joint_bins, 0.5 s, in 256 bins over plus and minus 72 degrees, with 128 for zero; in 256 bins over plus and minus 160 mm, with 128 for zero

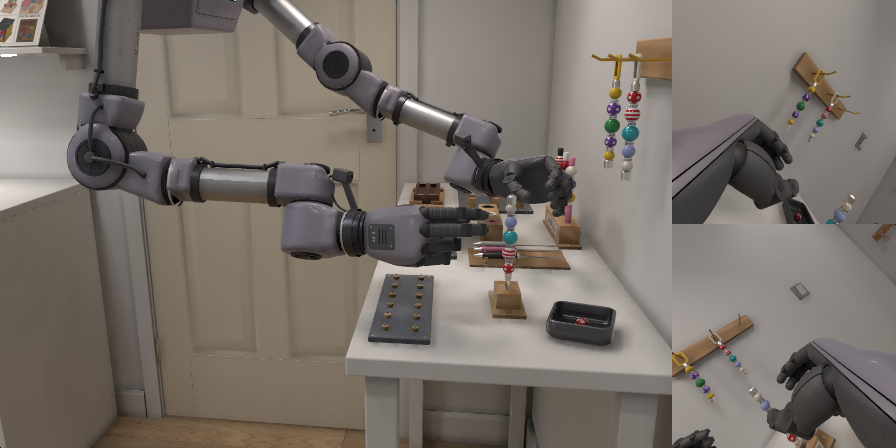R joints -14 10 101 71 15 16, 515 -314 127, 90 42 -7, 43 -88 21, 34, tips 15 22 124, 23 72 125, 5 71 125, -11 40 66, -27 37 60. L joints 42 -17 26 101 -43 -51, 619 -186 142, 0 -98 -19, -95 6 -29, 21, tips 15 -29 125, 22 -65 126, 5 -65 125, -12 -65 122, -32 -65 109. Torso joints 621. Base. Camera 481 -1140 338, -17 95 -25, 99 17 -2

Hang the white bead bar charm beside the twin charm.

133 114 123 146 147 115 92 128 128 128 128 128 128 128 128 128 128 128 128 128 128 128 128 128 128 128 128 128 54 128 128 128 128 128 128 128 128 128 128 128 128 128 128 128 128 128 128 128
